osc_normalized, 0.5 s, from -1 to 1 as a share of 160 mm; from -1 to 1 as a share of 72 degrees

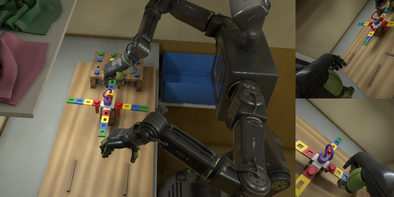R 508 -72 147, 1 -5 -100, 100 -2 1, 21, tips 15 21 124, 15 73 126, 6 42 71, -10 41 61, -21 39 57. L 437 355 230, 0 2 -100, -90 44 1, 66, tips 15 -6 124, 21 -87 125, 4 -87 125, -13 -87 121, -27 -87 110. Base. Camera 388 1103 1161, -2 -74 -67, -100 -3 6

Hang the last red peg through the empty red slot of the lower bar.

[-0.257, -0.706, -0.047, -0.172, 0.000, 0.012, 0.55, 0.000, 0.000, 0.000, 0.000, 0.000, 0.000, 0.000, 0.000, 0.000, 0.000, -0.001, 0.016, -0.004, 0.002, 0.006, 0.000, 0.000, 0.000, 0.000, 0.000, 0.000, -0.37, 0.000, 0.000, 0.000, 0.000, 0.000, 0.000, 0.000, 0.000, 0.000, 0.000, 0.000, 0.000, 0.000, 0.000, 0.000, 0.000, 0.000, 0.000]
